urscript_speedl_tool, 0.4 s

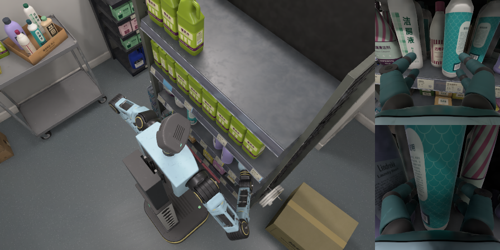R 305 1559 663, 10 1 100, 100 0 -10, 61, tips 19 -41 131, 19 36 131, -19 36 131, -19 -41 131. L -124 1551 886, 69 1 72, 72 0 -69, 78, tips 19 47 131, 19 -47 132, -19 -47 131, -19 48 131. Base. Camera 1655, -3 88 48, 100 3 0

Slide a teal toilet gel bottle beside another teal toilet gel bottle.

speedl(in_tool([0.004, 0.000, 0.000, 0.00, 0.00, 0.00]), a=5) # right
rq_move(165) # right
set_thumb([0.000, 0.053, -0.013]) # right
set_index([0.000, -0.078, -0.026]) # right
set_middle([0.000, -0.077, -0.026]) # right
set_ring([0.000, 0.079, -0.025]) # right
speedl(in_tool([0.000, 0.000, 0.000, 0.00, 0.00, 0.00]), a=5) # left
rq_move(76) # left
set_thumb([0.000, 0.000, 0.000]) # left
set_index([0.000, 0.000, 0.000]) # left
set_middle([0.000, 0.000, 0.000]) # left
set_ring([0.000, 0.000, 0.000]) # left
set_base([0.000, 0.000, 0.000])
